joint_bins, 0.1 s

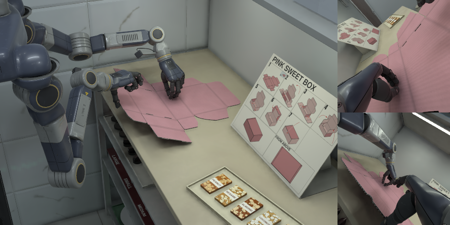R joints -17 11 -37 116 -26 -69 31, 420 83 117, 42 17 -89, 82 34 45, 96, tips 15 -15 122, 24 101 125, 6 101 125, -10 40 66, -21 39 60. L joints 24 62 -52 40 81 -78 -75, 619 168 17, 1 -1 -100, -22 97 -1, 5, tips 15 -37 123, 24 -57 125, 6 -58 125, -10 -40 65, -21 -39 59. Torso joints 603. Base. Camera -31 -1352 984, 33 78 -54, 92 -39 0

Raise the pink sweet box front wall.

128 128 128 128 128 128 128 255 129 131 129 128 128 128 128 128 128 128 128 128 128 128 128 128 128 128 128 128 128 128 24 128 128 128 128 128 128 128 128 128 128 128 128 128 128 128 128 128 128 128
